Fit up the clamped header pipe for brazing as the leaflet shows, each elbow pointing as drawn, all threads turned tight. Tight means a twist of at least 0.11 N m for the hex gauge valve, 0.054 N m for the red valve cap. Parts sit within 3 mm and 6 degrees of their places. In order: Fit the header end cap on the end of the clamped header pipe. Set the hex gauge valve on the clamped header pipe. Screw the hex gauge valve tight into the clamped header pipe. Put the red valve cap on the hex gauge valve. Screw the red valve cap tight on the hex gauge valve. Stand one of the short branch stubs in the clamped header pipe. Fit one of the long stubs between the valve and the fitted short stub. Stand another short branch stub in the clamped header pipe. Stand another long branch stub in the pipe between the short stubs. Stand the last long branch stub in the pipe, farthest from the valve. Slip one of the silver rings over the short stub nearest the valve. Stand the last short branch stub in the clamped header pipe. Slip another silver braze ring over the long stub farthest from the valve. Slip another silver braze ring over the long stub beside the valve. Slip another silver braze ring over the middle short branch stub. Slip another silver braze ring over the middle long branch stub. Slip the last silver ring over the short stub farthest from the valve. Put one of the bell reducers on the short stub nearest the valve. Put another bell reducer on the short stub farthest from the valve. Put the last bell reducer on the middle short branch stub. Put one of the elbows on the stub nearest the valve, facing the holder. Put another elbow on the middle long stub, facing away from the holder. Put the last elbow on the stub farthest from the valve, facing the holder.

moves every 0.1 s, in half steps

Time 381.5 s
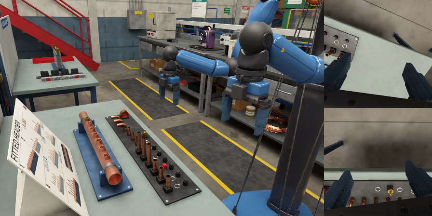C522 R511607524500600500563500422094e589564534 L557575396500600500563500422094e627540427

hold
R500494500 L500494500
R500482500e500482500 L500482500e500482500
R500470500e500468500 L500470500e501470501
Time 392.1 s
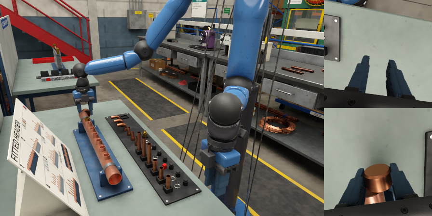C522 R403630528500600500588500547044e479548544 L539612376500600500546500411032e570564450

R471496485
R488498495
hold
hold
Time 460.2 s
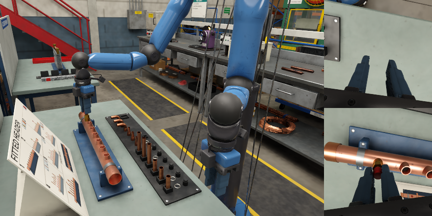C522 R416612497499600500568500427016e488551533 L539612376500600500546500411032e570564450

R500500500499608499500
R500500500500606500500
R500500500500608500500
R500500500499608499500
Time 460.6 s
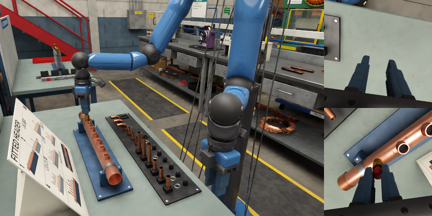C522 R416612497500600500492500400016e488551533 L539612376500600500546500411032e570564450

R500500500499608499500
R500500500500608500500
R500500500500608500500
R500500500500608500500
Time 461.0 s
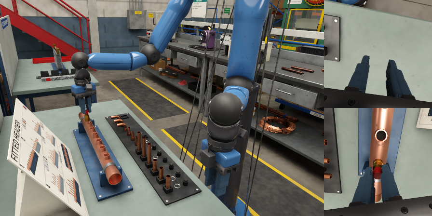C522 R416612497500600500428500431016e488551533 L539612376500600500546500411032e570564450

R500500500500608500500
R500500500500608500500
R500500500500608500500
R500500500500608500500
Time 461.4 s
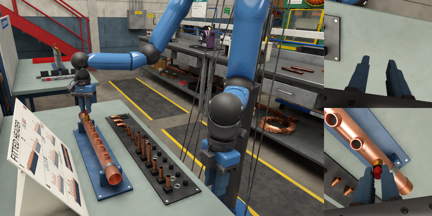C522 R416612497500600500401500517016e487551533 L539612376500600500546500411032e570564450

R500500500500606500500
R500500500500600500500
R500500500500562500500
hold
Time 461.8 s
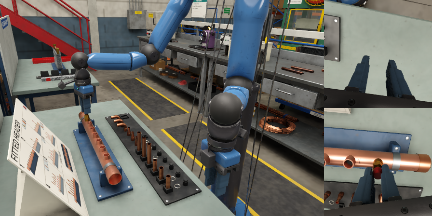C522 R416612497500600500433500575016e487551533 L539612376500600500546500411032e570564450

hold
R500500500500500500500
hold
R500500500500500500510
R500500500500500500508
hold
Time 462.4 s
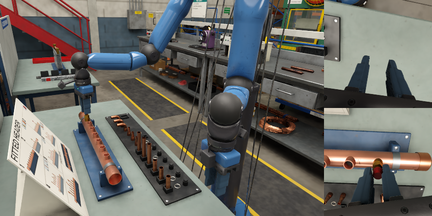C522 R416612497500600500434500575025e487551533 L539612376500600500546500411032e570564450

hold
R500498500500492500500
R501498501500454500500
R501500501500414500500
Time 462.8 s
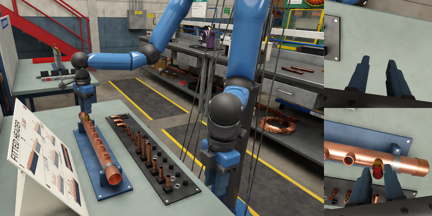C522 R416612497500600500418500557024e488551533 L539612376500600500546500411032e570564450

R500500500500396500500
R500500500499392501500
R500500500499392501500
R501500501500392500500
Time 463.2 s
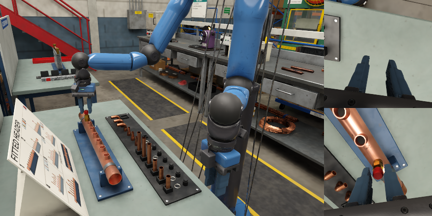C522 R416612497500600500401500489024e488551533 L539612376500600500546500411032e570564450

R500498500500392500500
R500498500500392500500
R500500500500394500500
R500500500500392500500
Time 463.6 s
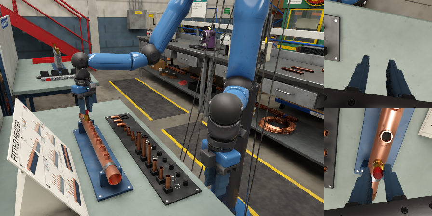C522 R416612497500600500449500414024e488551533 L539612376500600500546500411032e570564450

R500500500500392500500
R501500501500392500500
R501500501500392500500
R500498500500394500500
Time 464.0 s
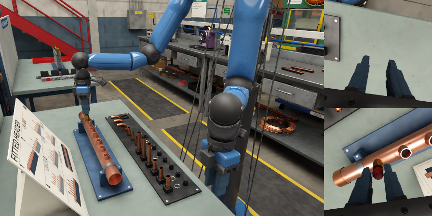C522 R416612497500600500529500404024e488551533 L539612376500600500546500411032e570564450

R500498500500394500500
R501500499500392500500
R500500500500392500500
R500500500500392500500
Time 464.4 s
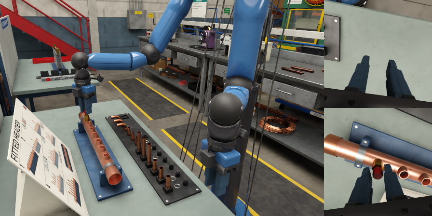C522 R416612497500600500585500448024e488551533 L539612376500600500546500411032e570564450

R500498500499392501500
R500498500499392501500
R501500501500392500500
R501500501501392501500
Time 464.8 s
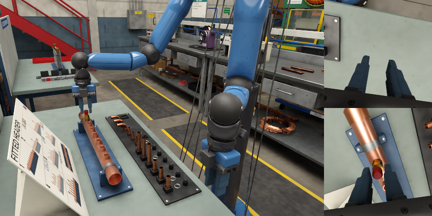C522 R417612497500600500593500537024e488551533 L539612376500600500546500411032e570564450

R500500500500392500500
R500500500500394500500
R500498500500394500500
R500498500500392500500
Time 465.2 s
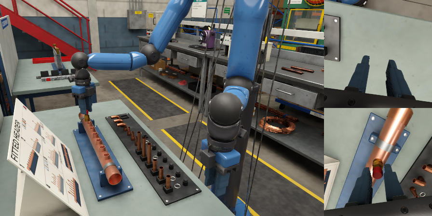C522 R417612497501600500536499593024e488551533 L539612376500600500546500411032e570564450

R500500500499392501500
R500500500499400501500
R500500500500438500500
hold
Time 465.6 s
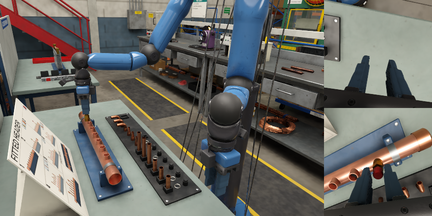C522 R416612497500600500479500598024e488551533 L539612376500600500546500411032e570564450

hold
R500498500500500500500
hold
R501500501500500500475
hold
R500500500
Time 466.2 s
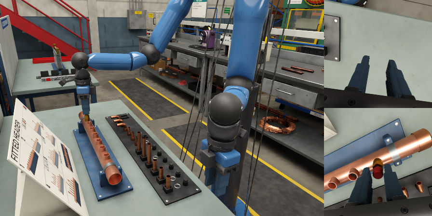C522 R417612497500600500478500597024e488551533 L539612376500600500546500411032e570564450

hold
hold
hold
R500498500500508500500
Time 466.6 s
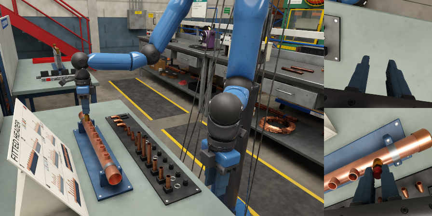C522 R416612497500600500478500598016e488551533 L539612376500600500546500411032e570564450

R500498500500546500500
R500500500500586500500
R500500500500604500500
R500500500501606501500
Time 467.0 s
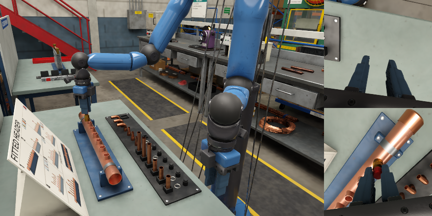C522 R416612497500600499532500595016e488551533 L539612376500600500546500411032e570564450

R500500500501608499500
R500500500501608499500
R500500500501608499500
R500500500500608500500
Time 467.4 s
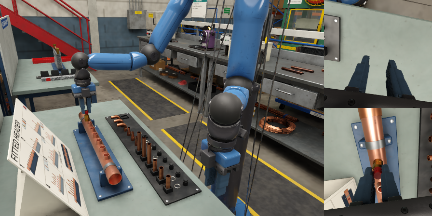C522 R416612497500600500591500541016e488551533 L539612376500600500546500411032e570564450

R499500501500608500500
R500500503501606499500
R500500503501608499500
R501500501500608500500
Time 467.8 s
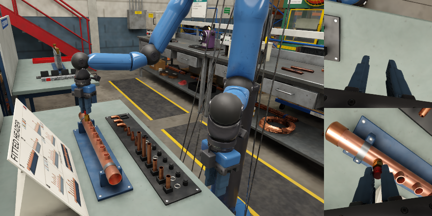C522 R416612497500600500592500460016e488551533 L539612376500600500546500411032e570564450

R501500501500608500500
R501500501499608499500
R501500501499608499500
R501500501500608500500
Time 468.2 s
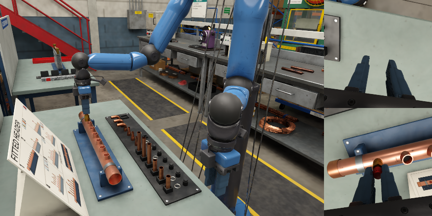C522 R416612497499600500533500405016e488551533 L539612376500600500546500411032e569564450

R501500501500608500500
R501500501499606499500
R501500501499606499500
R501498501500608500500
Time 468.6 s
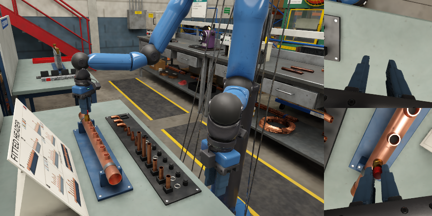C522 R416612497500600500453500412016e488551533 L539612376500600500546500411032e569564450

R501498501500608500500
R501498501500608500500
R503498500500608500500
R503498500500608500500
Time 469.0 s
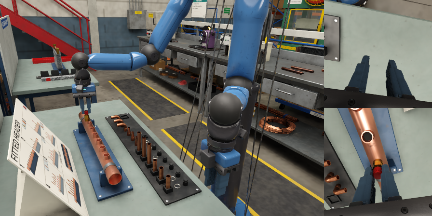C522 R416612497500600500403500475016e488551533 L539612376500600500546500411032e570564450

R503498500500608500500
R503500500500608500500
R501500499500608500500
R500498500500600500500
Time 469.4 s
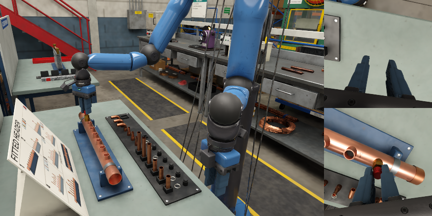C522 R416612497500600500416500555016e488551533 L539612376500600500546500411032e569564450

R500498500500560500500
R500498500500520500500
R500498500500504500500
hold
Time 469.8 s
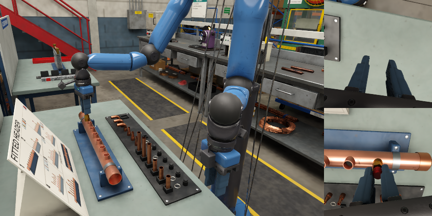C522 R416612497500600501434500576016e488551533 L539612376500600500546500411032e570564450

hold
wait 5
R500498500500500500510
R500498500500500500509
hold
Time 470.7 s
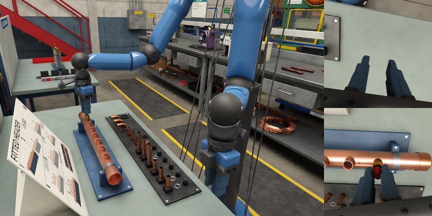C522 R416612497500600501434499575016e488551533 L539612376500600500546500411032e570564450

hold
hold
hold
R500500500500476500500
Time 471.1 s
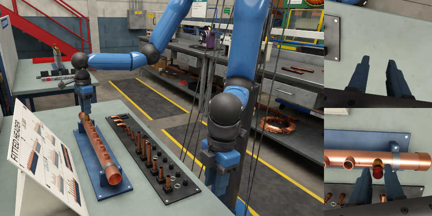C522 R416612497500600501434499575025e488551533 L539612376500600500546500411032e570564450

R500500500500434500500
R500498500500406500500
R500498500499398499500
R500500500499398499500
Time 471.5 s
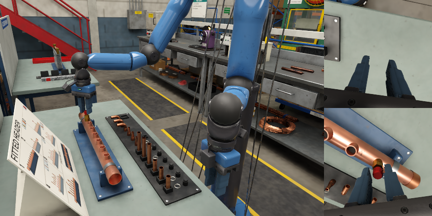C522 R416612497500600500403500522025e488551533 L539612376500600500546500411032e570564450

R500500500500398500500
R500500500500398500500
R501500499500396500500
R500498500499396501500
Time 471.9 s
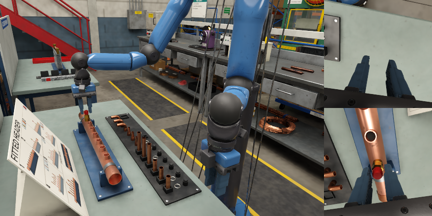C522 R416612496500600500416500446025e488551533 L539612376500600500546500411032e570564450

R501498501500398500500
R501500501500398500500
R500500500500396500500
R500500500500396500500
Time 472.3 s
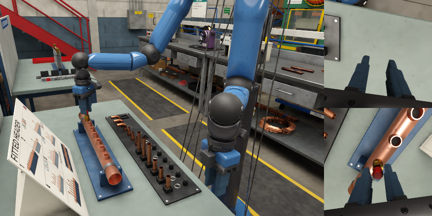C522 R416612497500600500479500402025e488551533 L539612376500600500546500411032e570564450

R500500500500398500500
R500500500500422500500
R500498500500464500500
R500498500500492500500
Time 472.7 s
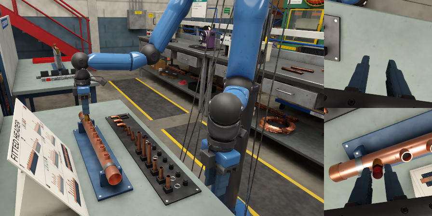C522 R416612496500600500534500406025e488551533 L539612376500600500546500411032e570564450

hold
R501500501500500500500
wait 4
R500500500
hold
R500500500
hold
hold
R500500500500500500475
hold
hold
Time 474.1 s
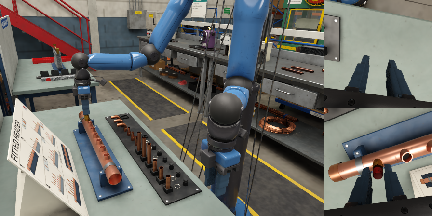C522 R416612497500600500534500406025e488551533 L539612376500600500546500411032e570564450

hold
hold
hold
R500498500500506500500
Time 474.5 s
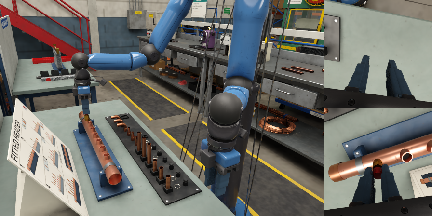C522 R416612497500600500534500406016e488551533 L539612376500600500546500411032e570564450

R500498500500542500500
R500498500500580500500
R500498500500594500500
R500498500500598500500
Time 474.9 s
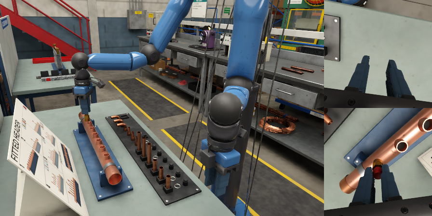C522 R416612497500600500494500400016e488551533 L539612376500600500546500411032e570564450

R500498500500598500500
R500498500500598500500
R500498500500598500500
R500498500500598500500
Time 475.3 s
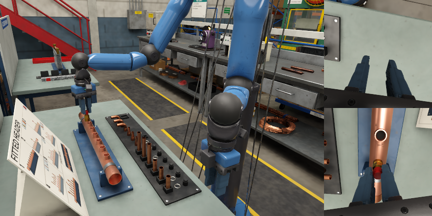C522 R416612497500600500421500438016e488551533 L539612376500600500546500411032e570564450

R500498500500598500500
R500498500500594500500
R500498500500580500500
R500498500500566500500
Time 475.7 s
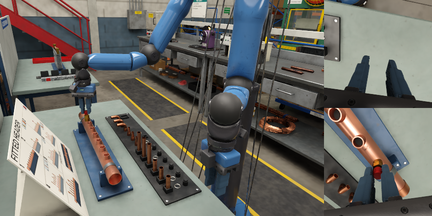C522 R416612497500600500400500503017e488551533 L539612376500600500546500411032e570564450

R500498500500558500500
R500500500500558500500
R500500500500558500500
R500500500500558500500
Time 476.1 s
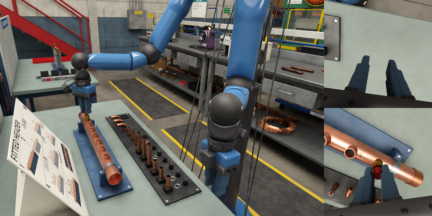C522 R416612497500600500411500545016e488551533 L539612376500600500546500411032e570564450

R500500500500558500500
R501500501500554500500
R501500501500534500500
R501500501500514500500
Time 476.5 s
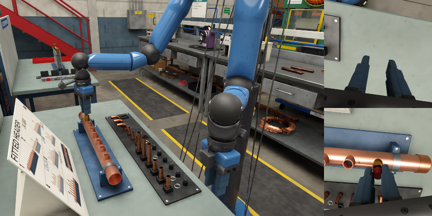C522 R416612497500600500432500573017e488551533 L539612376500600500546500411032e570564450

hold
hold
R500500500500500500510
R500500500500500500508
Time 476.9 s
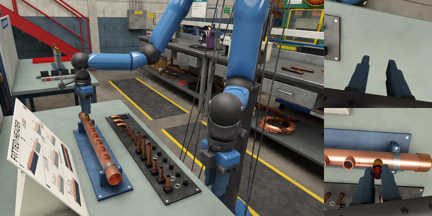C522 R416612497500600500433500574018e488551533 L539612376500600500546500411032e570564450

hold
hold
R500498500500492500500
R500498500500452500500
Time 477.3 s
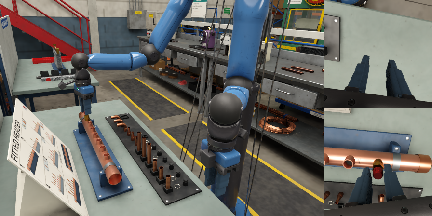C522 R416612497500600500431500573024e488551533 L539612376500600500546500411032e570564450

R500498500500408500500
R500500500500388500500
R500500500500386500500
R500500500500386500500
